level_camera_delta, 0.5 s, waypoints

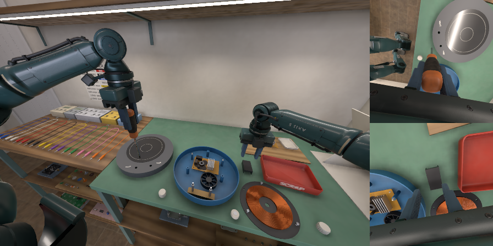R 283 396 392, 0 100 0, 97 0 -25, 43. L -170 201 337, 0 100 0, 25 0 97, 29. Base. Camera 487, 0 51 86, 100 0 0

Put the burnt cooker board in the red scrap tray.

R339494501500503500500 L500500500500500500471 B500500500
